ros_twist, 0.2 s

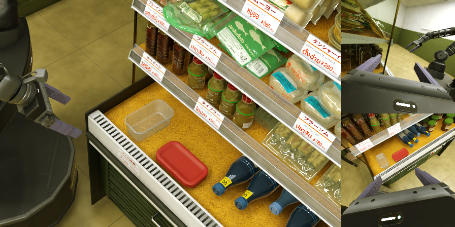R 363 -285 319, 62 24 -75, 38 -92 2, 110. L 439 219 386, 11 -99 -11, -99 -11 5, 110. Camera 568 -1169 1392, 4 65 -76, 100 3 8

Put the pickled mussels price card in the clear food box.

right_twist: {linear: {x: -0.002, y: -0.005, z: -0.089}, angular: {x: 0.00, y: 0.00, z: 0.00}}
right_gripper: {position: 0.110}
left_twist: {linear: {x: 0.003, y: 0.003, z: -0.084}, angular: {x: 0.00, y: 0.00, z: 0.00}}
left_gripper: {position: 0.110}
